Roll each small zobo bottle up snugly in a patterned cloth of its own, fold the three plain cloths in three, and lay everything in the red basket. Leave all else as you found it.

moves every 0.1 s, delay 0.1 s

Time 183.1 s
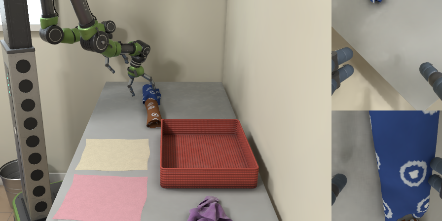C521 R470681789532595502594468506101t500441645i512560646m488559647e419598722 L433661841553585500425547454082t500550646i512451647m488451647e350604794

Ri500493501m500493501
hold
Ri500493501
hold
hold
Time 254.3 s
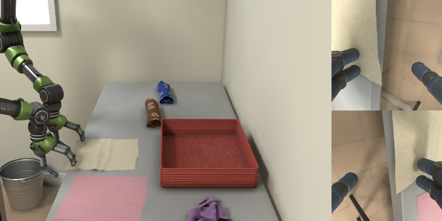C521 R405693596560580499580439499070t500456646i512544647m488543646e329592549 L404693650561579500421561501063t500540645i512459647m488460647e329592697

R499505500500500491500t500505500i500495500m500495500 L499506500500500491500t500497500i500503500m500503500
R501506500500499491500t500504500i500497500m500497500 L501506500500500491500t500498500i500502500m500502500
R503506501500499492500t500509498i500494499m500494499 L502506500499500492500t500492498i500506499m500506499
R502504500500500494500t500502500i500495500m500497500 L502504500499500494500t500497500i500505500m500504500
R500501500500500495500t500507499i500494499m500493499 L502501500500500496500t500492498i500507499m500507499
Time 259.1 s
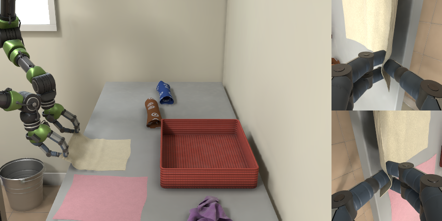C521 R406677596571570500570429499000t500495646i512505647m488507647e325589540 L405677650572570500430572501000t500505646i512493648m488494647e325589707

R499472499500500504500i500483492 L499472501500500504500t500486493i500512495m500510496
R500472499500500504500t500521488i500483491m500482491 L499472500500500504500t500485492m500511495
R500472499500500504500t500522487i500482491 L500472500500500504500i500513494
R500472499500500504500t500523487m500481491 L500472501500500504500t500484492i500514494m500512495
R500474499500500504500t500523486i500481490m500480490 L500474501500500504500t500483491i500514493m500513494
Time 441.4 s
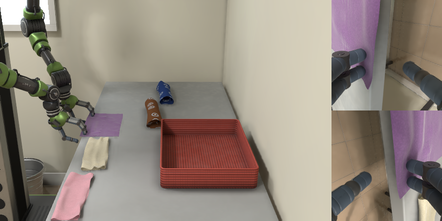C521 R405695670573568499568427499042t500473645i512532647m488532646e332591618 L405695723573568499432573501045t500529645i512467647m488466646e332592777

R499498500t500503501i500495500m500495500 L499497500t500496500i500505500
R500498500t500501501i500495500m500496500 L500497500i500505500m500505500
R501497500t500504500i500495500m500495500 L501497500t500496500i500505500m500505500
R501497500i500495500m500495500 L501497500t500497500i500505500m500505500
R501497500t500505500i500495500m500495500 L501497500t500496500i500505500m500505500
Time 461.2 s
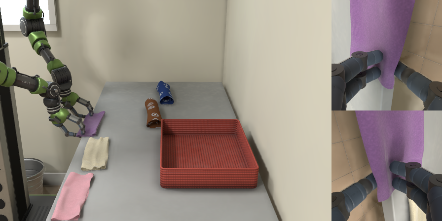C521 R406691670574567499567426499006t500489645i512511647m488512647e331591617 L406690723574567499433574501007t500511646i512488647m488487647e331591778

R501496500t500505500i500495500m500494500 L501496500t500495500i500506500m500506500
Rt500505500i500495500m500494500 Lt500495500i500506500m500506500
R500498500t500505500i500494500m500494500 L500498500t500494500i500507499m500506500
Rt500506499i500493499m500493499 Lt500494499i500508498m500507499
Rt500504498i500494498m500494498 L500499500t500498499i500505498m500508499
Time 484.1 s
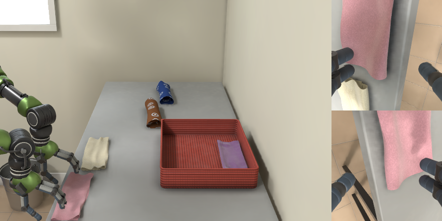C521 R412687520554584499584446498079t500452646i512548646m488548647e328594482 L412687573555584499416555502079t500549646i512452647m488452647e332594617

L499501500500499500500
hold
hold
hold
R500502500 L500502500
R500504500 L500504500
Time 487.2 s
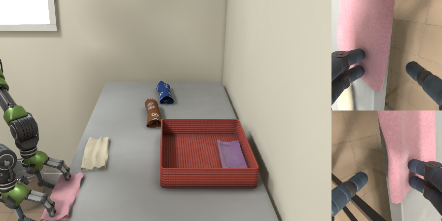C521 R407694520570571499571430499046t500470645i512532646m488534646e327592474 L407694573571571499429571501049t500532645i512466647m488466647e331593625

R495500500500500495500t500503500i500496500m500496500 L495500500500500495500t500496500i500505500m500505500
R496499500t500514497i500489498m500489498 L496499500i500505500m500505500
R498498500t500503501i500495500m500495500 L498498500t500495500i500506500m500505500
R499498500i500496500m500496500 L500498500i500506500m500505500
R500498500t500497502i500496501m500496501 L501497500t500495500i500506500m500506500
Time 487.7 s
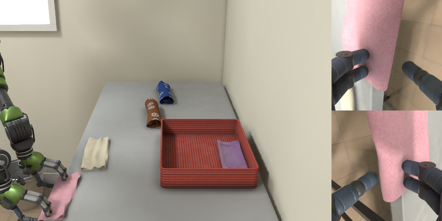C521 R405694520574567499567426498028t500481643i512526646m488527646e327591471 L405694573574567499433574501039t500527645i512471647m488471647e332592628

R501498500 Li500506499m500506499
R501497500t500504500i500495500m500495500 L501497500t500495500i500507499m500506499
R501497500t500503500i500494500m500494500 L501497500i500506499m500506499
R502497500t500505500i500494500m500494500 L501497500t500495500i500506500m500505500
R502497500i500494500m500494500 L502497500i500505500m500504500
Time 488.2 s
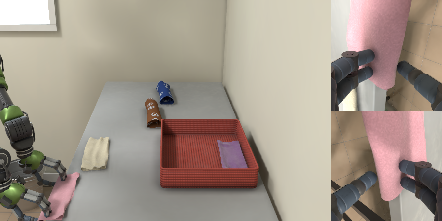C521 R405693520574567499567426499026t500480645i512522647m488523647e327591471 L405693573574567499433574501026t500521645i512478647m488477646e331592628

R502497500t500505500i500494499m500494499 L502496500t500495500i500505500m500504500
R502496500i500494499m500493499 L503496500i500506500m500505500
R503496500t500505498i500494498m500494498 L503496500t500495500i500506500m500505500
R503495500t500515493i500487495m500487495 L503496500i500506500m500505500
R503495500t500524487i500480492m500481492 L502495500t500495500i500506499m500505500
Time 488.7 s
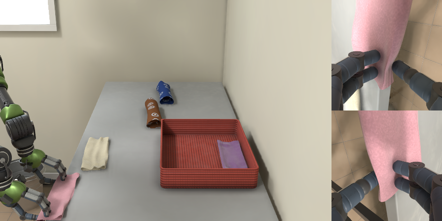C521 R406692520574567499567426498014t500485645i512516647m488517647e326591471 L406692573574567499433574501015t500515645i512484647m488482647e331592628

R502495500t500522488i500481492m500482492 L502495500t500495500i500506499m500505500
R502496499 L502495500t500495500i500506500m500505500
R501497499m500483493 L502496500t500495500i500505500m500505500
L501497500t500495500i500505500m500505500
R500498500t500517490 L500498500t500494500i500506500m500506500
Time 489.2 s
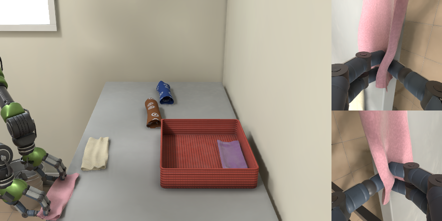C521 R407690520574567499567426498000t500495641i512508644m488510644e325591471 L407690573574567499433574501001t500508646i512491647m488489647e330592628

L500498500t500498499i500507499m500507499
Ri500484492 Li500508499m500508499
Li500504498m500509498
Lt500492496i500507496m500506497
Lt500480491i500515492m500513493
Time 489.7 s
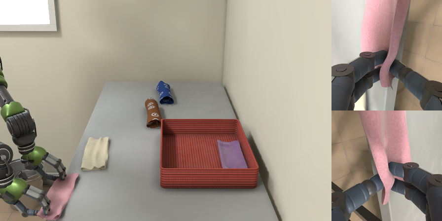C521 R407689520574567499567426498000t500495641i512508644m488509644e325591471 L407689573574567499433574501000t500510647i512494648m488493648e330592628

Lt500471484i500523488m500521488
Lt500469481i500525486m500524487
hold
hold
Lt500472482
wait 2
R500496500 L500497501
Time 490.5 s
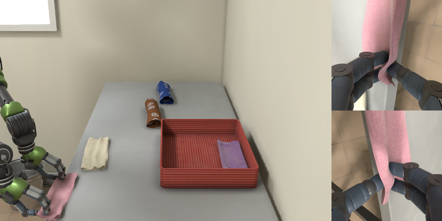C521 R407689520574567499567426498000t500495641i512508644m488509644e325591471 L407689573574567499433574501000t500507646i512495647m488494647e330592628

R501491500500500501500 L500491501500500501500
R501483500500500502500 L501483501500500502500
R502476500500500503500 L502476500500500503500
R503471499500500503500 L504471500500500504500
R506468499500500504500 L506469500500500504500
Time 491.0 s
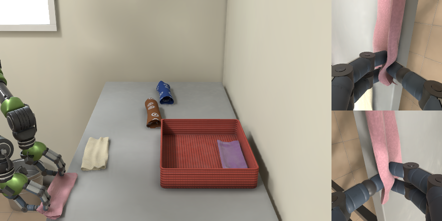C521 R408684520573569499569427499000t500495641i512508644m488509644e324590471 L408683573573569499431573501000t500506645i512495647m488494647e328591629

R508468499500500505500 L509468500500500505500
R511468500500500505500 L511468500500500505500
R513469500500500505500 L513469500500500505500
R515469500500500505500 L515469500501500505500
R516470499500500505500 L516470500501500505500
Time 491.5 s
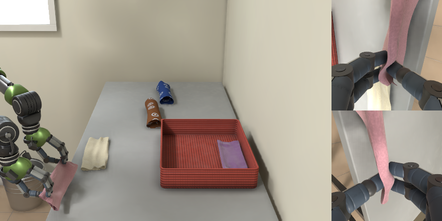C521 R411671520568573499573432499000t500495641i512508644m488509644e320589473 L411671573568573498427568501000t500506645i512495647m488494647e324591627

R518470499500500505500 L518471500500500505500
R520471499499500505500 L520472500500500505500
R521473499499500505500 L521473500500500505500
R522474499500500505500 L522474500500500505500
R523475499500500505500 L523475500501500505500
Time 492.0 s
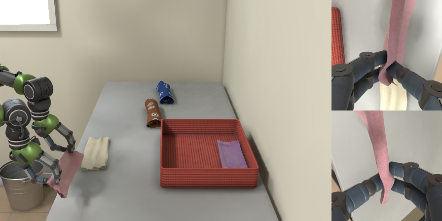C521 R419660520563578499578437499000t500495641i512508644m488509644e322591479 L419660573562578498422562501000t500506645i512495647m488494647e326592621

R524476499500500505500 L524476500501499505500
R525477499500500505500 L525477500501499505500
R526479499500501505500 L526479499500500504500
R525481499500500505500 L525481500500500504500
R521485500 L521485500500500503500
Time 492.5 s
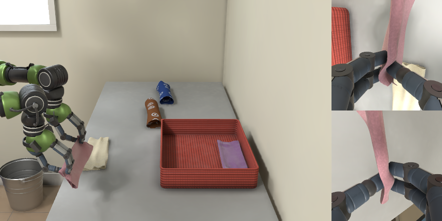C521 R429651519557582499582443498000t500495641i512508644m488509644e330595486 L428651573557582499418557501000t500506645i512495647m488494647e334595613

R516488500500500503500 L516488500500500503500
R509493500 L509493500
hold
hold
hold
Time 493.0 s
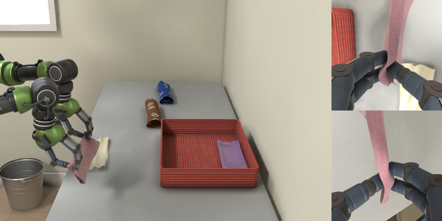C521 R434647519554584499584446498000t500495641i512508644m488509644e338596490 L434647573554584498416554501000t500506645i512495647m488494647e340596609

hold
hold
hold
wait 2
B501501500
B506506500
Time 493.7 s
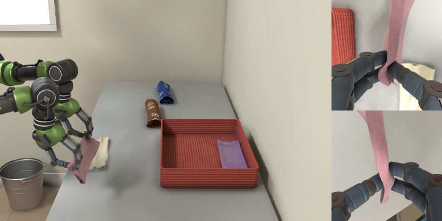C521 R434647519554584499584446498000t500495641i512508644m488509644e338596490 L434647573554584499416554501000t500506645i512495647m488494647e340596609

B513513500
B521520500
B528527500
B535533500
B540538500
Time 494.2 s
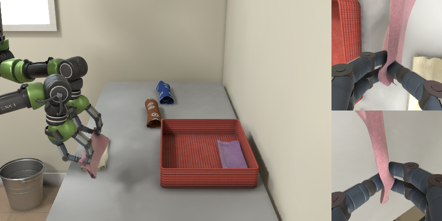C521 R443647529554584499584446498000t500495641i512508644m488509644e346596498 L443647582555584499416555501000t500506645i512495647m488494647e348596617

B544541500
B547545500
B549547500
B550548500
B550547500
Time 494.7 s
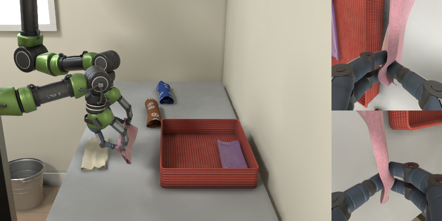C521 R468647552554584499584446498000t500495641i512508644m488509644e370596520 L468647605554584499416554501000t500506645i512495647m488494647e372596640

B549546501
B546544501
B543541500
B538536500
B532531500
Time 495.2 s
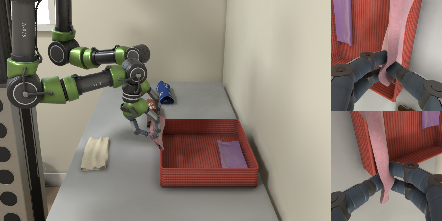C521 R494647576554584499584446499000t500495641i512508644m488509644e395596544 L494647630554584498416554501000t500506645i512495647m488494647e397596664

B526525500
B519518500
B512511500
hold
hold
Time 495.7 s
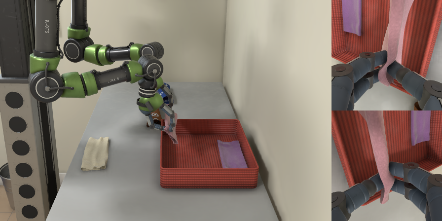C521 R505647587554584499584446499000t500495641i512508644m488509644e407596556 L504647640554584498416554501000t500506645i512495647m488494647e410596676

hold
hold
hold
hold
hold
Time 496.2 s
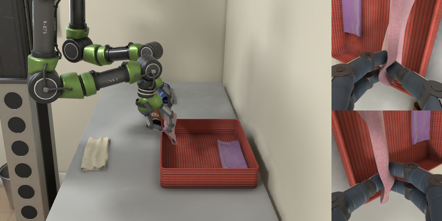C521 R504647586554584499584446499000t500495641i512508644m488509644e408596556 L504647639554584499416554501000t500506645i512495647m488494647e410596676

hold
hold
R499499499 L499499499
R504500499500500499500 L504500499500500499500
R512500499500500498500 L512500500500500498500
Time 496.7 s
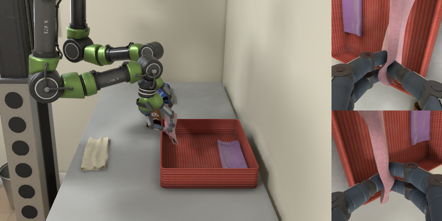C521 R504647586554584499584446499000t500495641i512508644m488509644e408596556 L504647639554584499416554501000t500506645i512495647m488494647e410596676

R522501499500500497500 L522501500500500497500
R530502499500500496500 L530502499500500496500
R535503498500500495500 L535503498500500495500
R537503498500500494500 L537504498500500494500
R537504498500500494500 L537504499500500494500
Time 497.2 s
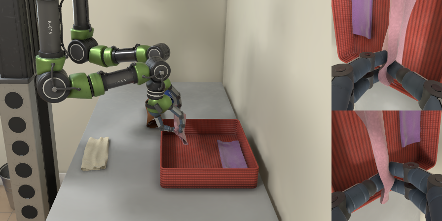C521 R515648586558581499581442499000t500495641i512508644m488509644e413597559 L514648639558581499419558501000t500506645i512495647m488494647e416597673

R536505499499500495500 L537505499500500495500
R536506499499500495500 L537505500500500495500
R537506499500500495500 L537506499500500495500
R537507499500500495500 L537507499500500495500
R537507499500500496500 L537507499500500496500
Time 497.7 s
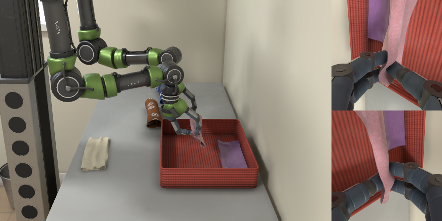C521 R530651585564577499577436499000t500495641i512508644m488509644e424597562 L530650638564577498423564501000t500506645i512495647m488494647e425597669

R536508499500500496500 L536508500500500496500
R536508499500500496500 L536508500500500496500
R536510500500500496500 L536509500500500496500
R536510500500500496500 L536510501500500496500
R535512501500500496500 L535512501500500496500
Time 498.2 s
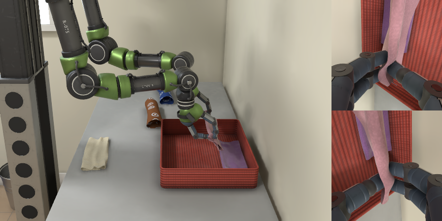C521 R545654585568574499574432499000t500495641i512508644m488509644e435596565 L545654638568574499426568501000t500506645i512495647m488494647e437595666

R534513501500500496500 L534514501500500496500
R533516500 L533516501
R532518500 L532518501
R529522499 L529522501
R525525499 L525525500
